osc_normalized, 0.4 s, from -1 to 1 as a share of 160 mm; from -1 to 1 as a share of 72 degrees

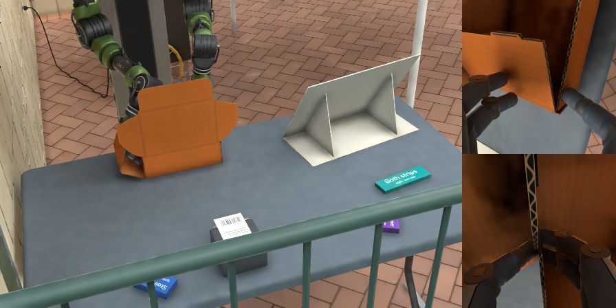R 595 -112 775, 26 5 -96, -1 100 5, 0, tips 0 -7 145, 12 6 147, -12 7 146. L 510 118 835, 53 -15 -84, -85 -4 -53, 52, tips 0 34 144, 12 -41 146, -12 -30 145. Base. Camera 2211 -247 1876, -80 21 -57, 29 96 -5

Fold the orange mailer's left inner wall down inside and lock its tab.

[0.000, 0.000, 0.000, 0.000, 0.000, 0.000, 1.00, 0.000, 0.000, 0.000, 0.000, 0.000, 0.000, 0.000, 0.000, 0.000, -0.019, -0.095, -0.070, 0.023, 0.007, -0.087, 0.51, 0.000, -0.017, 0.001, 0.000, 0.020, 0.001, 0.000, 0.017, 0.005, 0.000, 0.000, 0.000]
